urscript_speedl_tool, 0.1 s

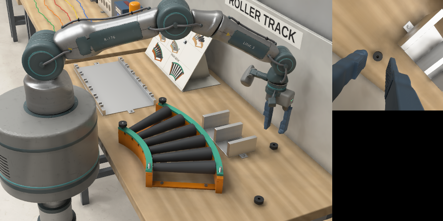R 379 888 1359, -2 100 0, -80 -2 60, 40. Base. Camera 1838, 1 52 85, 100 -3 0

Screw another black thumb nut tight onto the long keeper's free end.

speedl(in_tool([-0.014, -0.015, 0.144, -0.01, -0.06, -0.15]), a=5)
rq_move(141)
set_base([0.000, 0.000, 0.00])
